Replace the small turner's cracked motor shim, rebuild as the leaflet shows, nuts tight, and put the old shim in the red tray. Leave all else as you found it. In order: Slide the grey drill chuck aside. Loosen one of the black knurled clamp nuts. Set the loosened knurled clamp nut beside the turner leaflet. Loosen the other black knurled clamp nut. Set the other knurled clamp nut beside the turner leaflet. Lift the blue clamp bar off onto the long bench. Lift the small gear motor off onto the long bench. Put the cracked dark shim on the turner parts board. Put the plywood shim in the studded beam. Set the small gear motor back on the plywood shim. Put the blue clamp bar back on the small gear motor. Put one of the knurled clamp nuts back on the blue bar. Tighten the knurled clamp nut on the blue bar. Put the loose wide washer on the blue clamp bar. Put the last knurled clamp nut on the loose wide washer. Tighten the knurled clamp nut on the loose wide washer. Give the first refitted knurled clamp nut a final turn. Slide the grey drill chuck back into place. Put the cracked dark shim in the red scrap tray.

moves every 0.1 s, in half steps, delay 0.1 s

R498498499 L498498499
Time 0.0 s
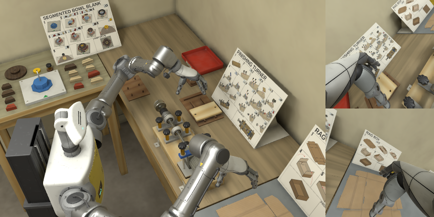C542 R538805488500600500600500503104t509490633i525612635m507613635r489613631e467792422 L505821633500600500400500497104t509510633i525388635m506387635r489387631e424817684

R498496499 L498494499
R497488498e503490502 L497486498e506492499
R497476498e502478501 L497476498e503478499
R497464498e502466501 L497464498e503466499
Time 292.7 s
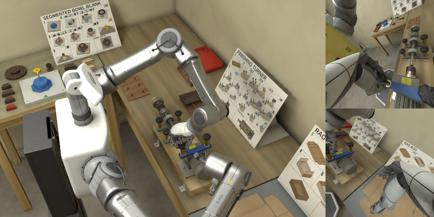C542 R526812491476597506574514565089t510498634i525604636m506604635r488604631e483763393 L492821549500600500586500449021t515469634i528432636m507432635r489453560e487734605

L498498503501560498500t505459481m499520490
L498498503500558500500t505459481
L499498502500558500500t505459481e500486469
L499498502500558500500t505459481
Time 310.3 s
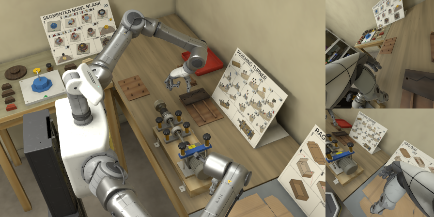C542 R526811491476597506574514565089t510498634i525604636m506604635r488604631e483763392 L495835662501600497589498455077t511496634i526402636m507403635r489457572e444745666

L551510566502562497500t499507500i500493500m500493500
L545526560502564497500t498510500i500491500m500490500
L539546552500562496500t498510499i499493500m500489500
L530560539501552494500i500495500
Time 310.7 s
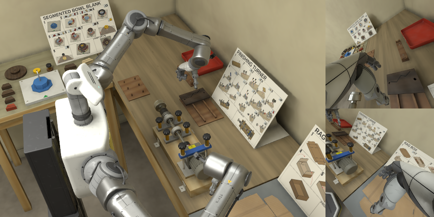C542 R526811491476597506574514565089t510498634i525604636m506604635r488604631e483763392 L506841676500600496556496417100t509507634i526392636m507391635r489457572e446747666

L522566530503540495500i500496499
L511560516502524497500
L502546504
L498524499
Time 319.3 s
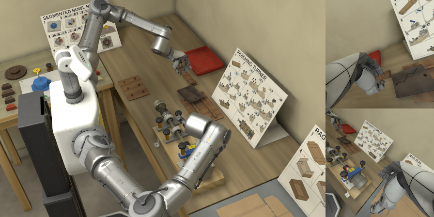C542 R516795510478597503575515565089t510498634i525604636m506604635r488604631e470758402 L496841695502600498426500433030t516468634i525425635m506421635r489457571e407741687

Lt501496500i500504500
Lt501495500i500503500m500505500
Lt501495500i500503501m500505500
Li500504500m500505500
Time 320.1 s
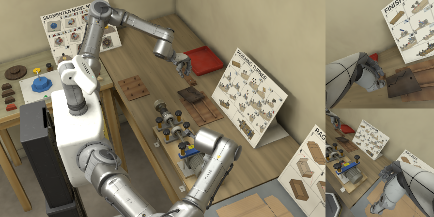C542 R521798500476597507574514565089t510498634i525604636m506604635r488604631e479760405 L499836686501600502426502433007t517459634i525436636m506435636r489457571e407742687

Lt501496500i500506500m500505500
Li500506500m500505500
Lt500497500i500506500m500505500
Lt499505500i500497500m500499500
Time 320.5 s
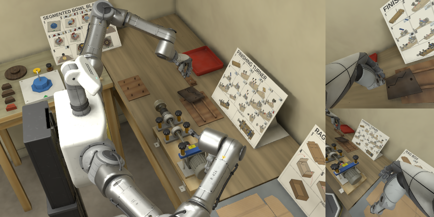C542 R522798505476597505574515566089t510498634i525604636m506604635r488604631e480759406 L499839690501600501426501433000t518455634i526442636m506440636r489457571e406742687

R501500494 Lt499506500i500495499m500494500
Lt498511500i500490500m500490500
Lt498512500i500489500m500490500
Lt498512500i499491500m500489500
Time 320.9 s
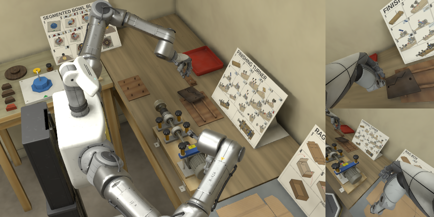C542 R522798503476597506574515566089t510498634i525604636m506604635r488604631e481760406 L499838689501600501426502433014t516464635i526435636m506433636r489457571e406742687

Lt498512500i500490500m500489500
Lt498511500i500488500m500489500
Lt498511500i500487500m500490500
Lt498511500i500487500m500490500
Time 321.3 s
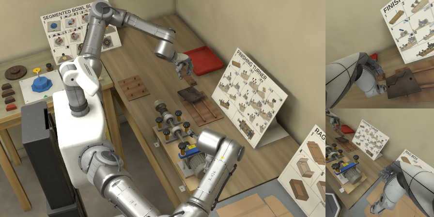C542 R522798503476597506574514566089t510498634i525604636m506604635r488604631e481760406 L499838689501600501426502433046t513480635i525419636m507418636r489457571e406742687

Lt498511500i500488500m500489500
Lt498511500i500489500m500489500
Lt498510499i500489500m500489500
Lt498510499i500490500m500490500
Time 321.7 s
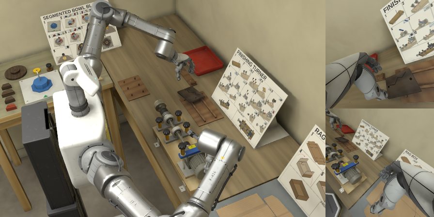C542 R522798504476597506574514566089t510498634i525604636m506604635r488604631e481760406 L499838689501600501426502433071t511493635i525405636m507405636r489457571e406742687

Lt498510500i500491500m500490500
Lt498511500i500490500m500489500
L498502499498500499500t499509499i500491499m500490500
L499518502495506497500
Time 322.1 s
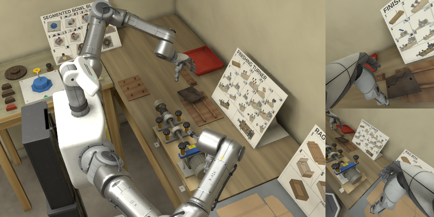C542 R522798503476597506574514566089t510498634i525604636m506604635r488604631e481760406 L499838689501600501426502433103t509508634i526389635m507390636r489457571e406742687

L501536506493512493500
L502552508489518491500
L504562509487522490500
L504566509486522489500
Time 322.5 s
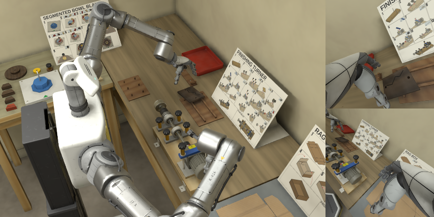C542 R522798503476597506574514566089t510498634i525604636m506604635r488604631e481760406 L500847690505600495420501440104t509510633i525391636m507387636r489457571e407747688

L503564507486522489500e513544510
L501552506487518490500e503548511
L500536507492512490500e496542510
L501518506495506492500e499528506
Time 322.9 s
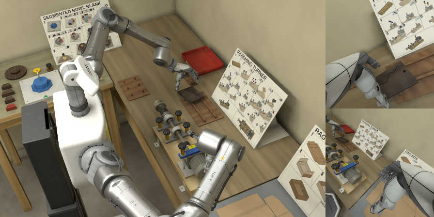C542 R522798504476597506574514566089t510498634i525604636m506604635r488604631e481760406 L501859691509598484412500452104t509510633i525391636m507387636r489457571e408755690

Le501512503
L499498497
hold
hold
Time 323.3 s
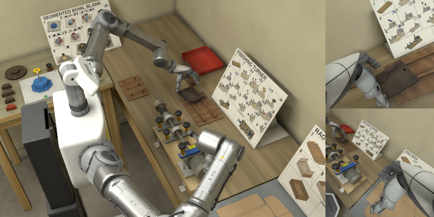C542 R522798503476597506574514566089t510498634i525604636m506604635r488604631e481759406 L501861692511598483412502453104t509510633i525391636m507387636r489457571e407756691

hold
L499498497
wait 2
L498498496
L499508494
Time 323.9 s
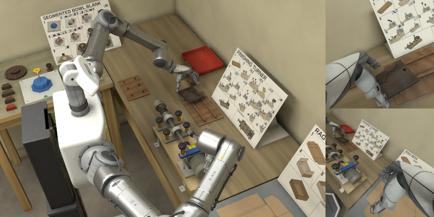C542 R522798504476597506574514566089t510498634i525604636m506604635r488604631e481759406 L502861692511598483412502453104t509510633i525391636m507387636r489457571e407756691

L500518493
L502524492
L501524494
L501522494
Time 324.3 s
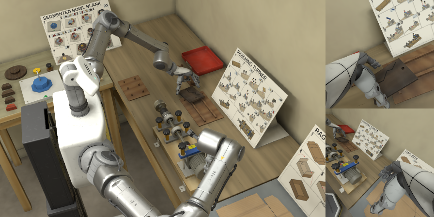C542 R522798504476597506574514566089t510498634i525604636m506604635r488604631e481759406 L502865691511598483412502453104t509510633i525391636m507387636r489457571e411758690

L501520494e511522502
L499512497
L498502499500500500500
hold
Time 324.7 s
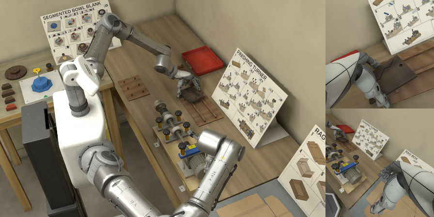C542 R522798504476597506574514566089t510498634i525604636m506604635r488604631e481759406 L502869690511598483412502453104t509510633i525391636m507387636r489457571e411761691

Lt501497501i500499500m500502500
Lt501493501i500502500m500505500
hold
Li500503500m500504500
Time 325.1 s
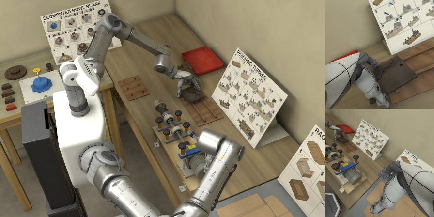C542 R522798504476597506574514566089t510498634i525604636m506604635r488604631e481759406 L502868690511598483412502453096t510504634i525393636m507391636r489457571e411761691

Lt500497500i501503500m500504500
Lt501497500m500504500
Li500503500m500504500
Lt501497500m500504500
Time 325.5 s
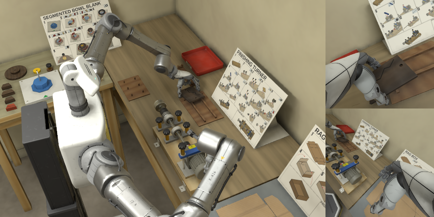C542 R522798504476597506574514566089t510498634i525604636m506604635r488604631e481760406 L502868690511598483411502453089t510501634i526396636m507395636r489457571e411761691

Lt500502500i500500499m500504500
Lt500495501i500501500m500502500
Lt501480501i499508501m500508500r500500497
Lt502466499i499514502m500514499
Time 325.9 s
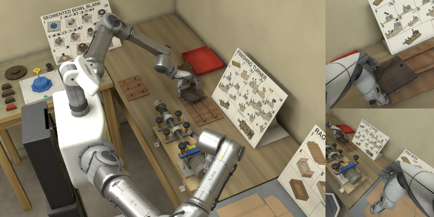C542 R522798504476597506574514566089t510498634i525604636m506604635r488604631e481760406 L502868690511598483411502453085t510499634i525398636m507397636r489456570e411761691

Lt502464497i499516501m500517498r500500497
Lt501465497i499517501m500518498r500500497
Lt501465497m500519498r500500497
Lt501465497r500500497
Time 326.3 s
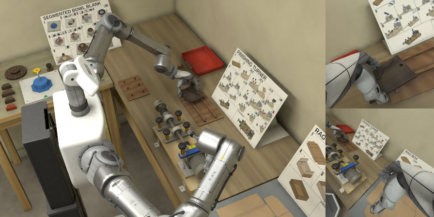C542 R522798504476597506574514566089t510498634i525604636m506604635r488604631e481760406 L502868690511598483412502453084t511498634i526398636m507398635r489456566e411761691

Lt501465497r500499497
Lt501465497r500499497
Lt501465497r500499497
L497496498t501465497
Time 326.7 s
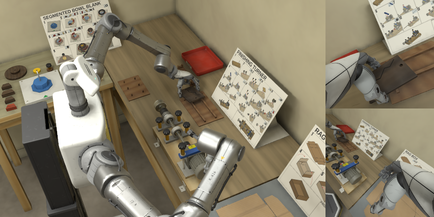C542 R522798504476597506574514566089t510498634i525604636m506604635r488604631e481760406 L502868690511598483412502453084t511498634i526398636m507398635r489455562e411761691

L497486498t501465497r500499498
L499474497t501465497
L499462497t501465497r500498499
L498452496t501465497
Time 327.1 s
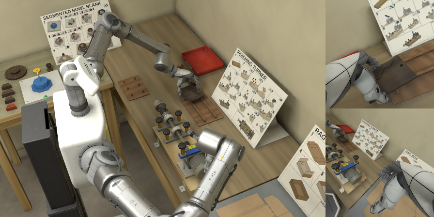C542 R522798504476597506574515566089t510498634i525604636m506604635r488604631e481759406 L502864690511598483412502453084t511498634i526398636m507398635r489454560e409758691

L498442496t501465497
L497436498t501465497
L499432497t501465497
L498432496t501465497
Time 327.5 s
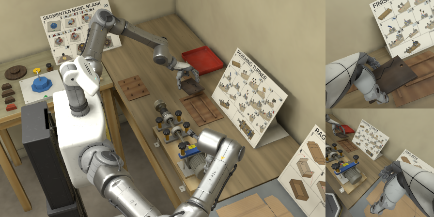C542 R522798504476597506574515566089t510498634i525604636m506604635r488604631e481760406 L502851690511598483412502453084t511498634i526398636m507398635r489453560e403754691

L498432499t501465497
L496438500t501465497
L494458499504492505500t501465497
L494480499511482509500t501465497
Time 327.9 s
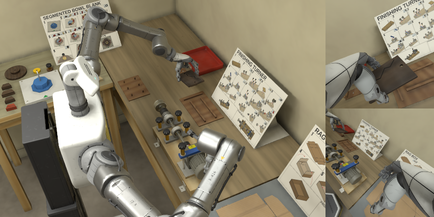C542 R522798504476597506574514566089t510498634i525604636m506604635r488604631e481760406 L502840690510598484413501452084t511498634i526398636m507398635r489453560e397750690

L494492499514478511500t501465498e530476493
L494494501516476512500t501465498e532482494
L492492502517478510500t501465497
R497498498 L493494500514482508500t501465497i499516501m499518499
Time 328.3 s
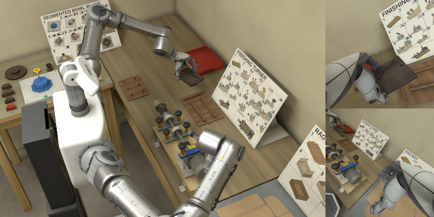C542 R522798503476597506574515566089t510498634i525604636m506604635r488604631e481760406 L500838691504600497422501437084t511498634i526398636m507398635r489453560e401746689

L494496501510486506500t501465497
L497498501509490505500t501465497
Lt501465497
Lt501465497
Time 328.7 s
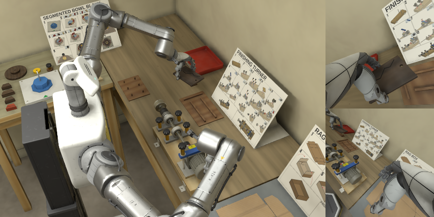C542 R522798503476597506574514566089t510498634i525604636m506604635r488604631e481760406 L500838692502600501426502433084t511498634i526398636m507398635r489453560e404746688

Lt501465497
Lt501465497
Lt501465497 B500501500
Lt501465497 B499508499
Lt501465497 B497521499
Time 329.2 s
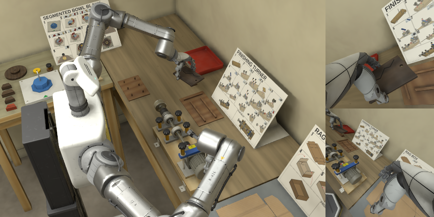C542 R522798504476597506574514566089t510498634i525604636m506604635r488604631e480760407 L500838692501600502426502433084t511498634i526398636m507398635r489453560e404746689

Lt501465498 B494536499
Lt501465498 B492548499
Lt501465497 B492556498
Lt501465497 B491560498
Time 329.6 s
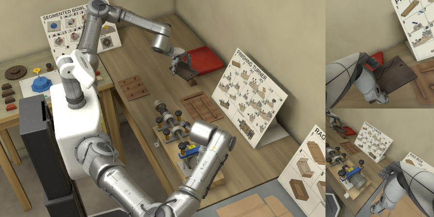C542 R513797521476597506574514565089t510498634i525604636m506604635r488604631e472760423 L492838709502600502426502433084t511498634i526398636m507398635r489453560e397746706

Lt501465497 B491558498
L501496494500500500500t501465497 B492550498
Lt501465497 B494539499
Lt501465497 B496526499
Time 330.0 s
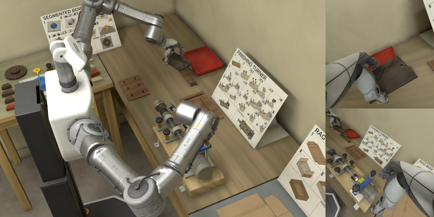C542 R504797542476597506575515565089t510498634i525604636m506604635r488604631e462760442 L484839730502600501425502433084t511498634i526398636m507398635r489453560e389746726

Lt501465497
L500494493t501465497
Lt501465497
Lt501465497
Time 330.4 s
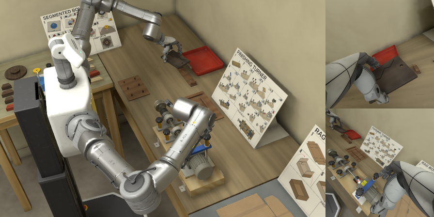C542 R504798541476597506575514565089t510498634i525604636m506604635r488604631e461760444 L484838730502600502425502434084t511498634i526398636m507398635r489453560e388746728

Lt501465497
Lt501465497
Lt501465497
Lt501465497
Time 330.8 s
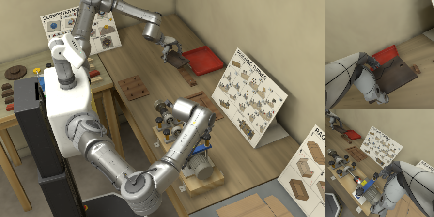C542 R503798542476597506575515565089t510498634i525604636m506604635r488604631e461760445 L483838731502600501425502433084t511498634i526398636m507398635r489453560e388746728

Lt501465497
Lt501465497
Lt501465497
L505500508t501465497
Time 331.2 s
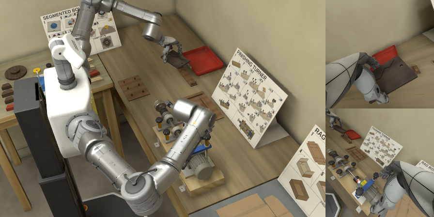C542 R504798542476597506575514565089t510498634i525604636m506604635r488604631e461760445 L484838731502600501425502434084t511498634i526398636m507398635r489453560e388746728

L515502518t501465497
L530506532t501465497
L538510545t501465497
L546512554t501465497
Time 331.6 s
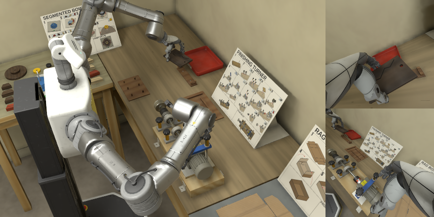C542 R504798542476597506575514565089t510498634i525604636m506604635r488604631e461760445 L489840737501600501425502434084t511498634i526398636m507398635r489453560e393747728

L549512558t500465497
L551512559t500465497
L551512559t500465497
L552512560t500465497
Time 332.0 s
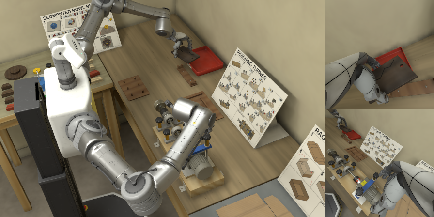C542 R504798542476597506575514565089t510498634i525604636m506604635r488604631e461760445 L500843749501600501425501434084t511498634i526398636m507398635r489453560e403752727

L553514558t500465497
L553520551501500498500t500465497
L552524541t500465497
L548528532t500465497
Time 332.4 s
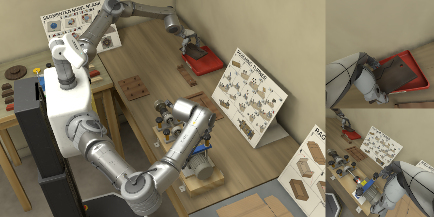C542 R504798542476597506575514565089t510498634i525604636m506604635r488604631e461759445 L512848760500600500425501434084t511498634i526398636m507398635r489453560e415762725

L545530525t500465497
L540528520t500465497
L529522513t500465497
L517512506t500465497
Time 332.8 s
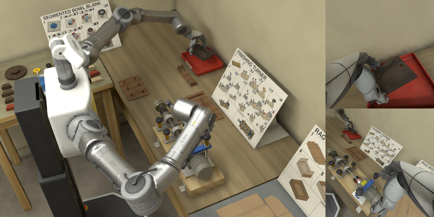C542 R504798542476597506575514565089t510498634i525604636m506604635r488604631e461759445 L521854765501600501425501434084t511498634i526398636m507398635r489453560e424773722

L506504501t500465497
Lt500465497
Lt500465497
Lt500465497
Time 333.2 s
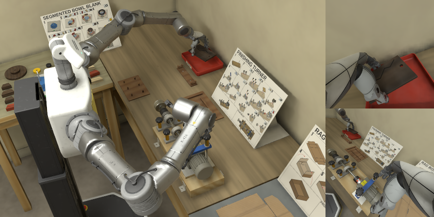C542 R504798542476597506575514565089t510498634i525604636m506604635r488604631e461759445 L522855765501600501425502434084t511498634i526398636m507398635r489453560e425774721

L497508493500498500500t500465497
L497524489500496500500t500465497
L498534487501496498500t500465497
L499534490t500465497
